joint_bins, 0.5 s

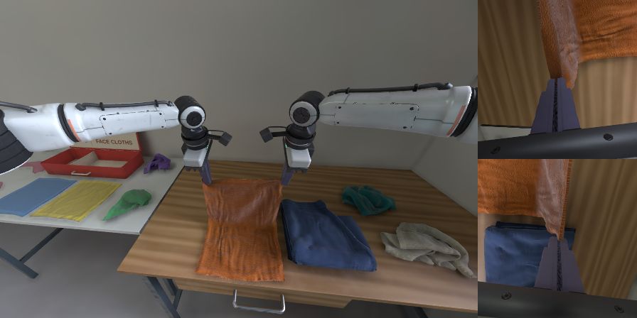R joints 114 21 -112 80 102 -73 -34, 582 -108 1046, 25 0 -97, 97 -1 25, 2. L joints 107 30 -104 84 93 -78 -37, 583 157 1031, 25 0 -97, -97 1 -25, 2. Torso joints 395. Base. Head 5 32. Camera 159 8 1386, 84 8 -53, 9 -100 0

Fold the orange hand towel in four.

111 119 125 106 117 141 120 0 116 119 120 107 120 147 119 0 128 128 128 128 128 128
